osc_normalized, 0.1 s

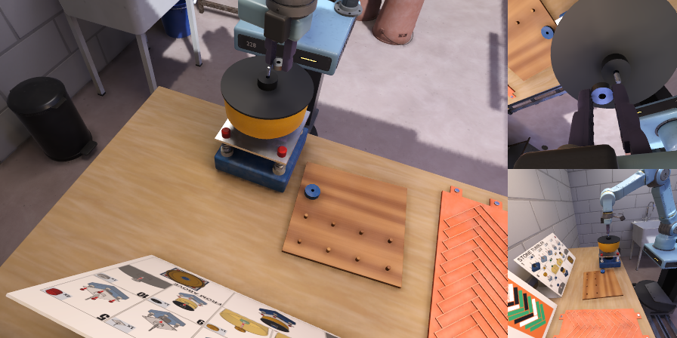R 578 162 271, 1 1 -100, -22 -98 -1, 19. Base. Camera 1016 275 605, -55 -19 -82, -37 93 3

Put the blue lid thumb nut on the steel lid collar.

[-0.008, -0.029, -0.012, 0.000, 0.000, 0.000, 1.00, 0.000, 0.000, 0.000]
